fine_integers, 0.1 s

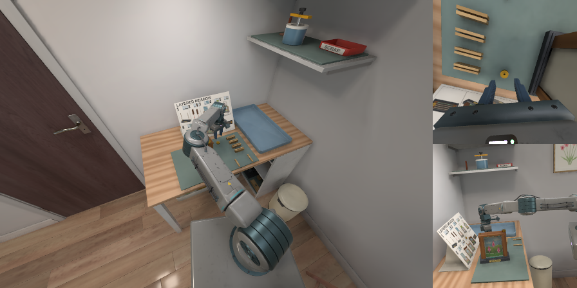R 717 24 95, -1 0 -100, -58 81 0, 40. Camera 2 139 810, 66 -9 -74, -14 -99 0
71710,2402,9522,9607,-29829,-41,4020

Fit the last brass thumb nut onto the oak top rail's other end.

71888,2368,6732,10586,-29579,25,4020
